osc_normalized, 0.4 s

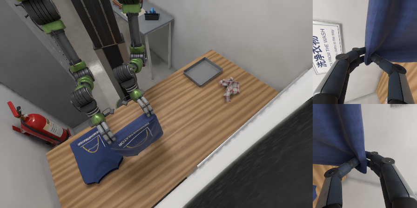R 729 -60 412, 90 32 -31, 29 11 95, 3, tips 0 -18 142, 12 3 146, -12 3 148. L 655 143 412, 89 33 -31, -29 -10 -95, 3, tips 0 18 142, 12 -2 146, -12 -2 146. Base. Camera 1002 131 1049, -52 8 -85, 28 96 -8

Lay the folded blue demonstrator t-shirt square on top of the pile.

[0.000, -0.011, 0.000, 0.000, 0.000, 0.000, 1.00, 0.000, 0.000, 0.000, 0.000, 0.000, 0.000, 0.000, 0.000, 0.000, 0.002, -0.008, 0.005, 0.000, 0.000, 0.000, 1.00, 0.000, 0.000, 0.000, 0.000, 0.000, 0.000, 0.000, 0.000, 0.000, 0.023, -0.729, 0.003]
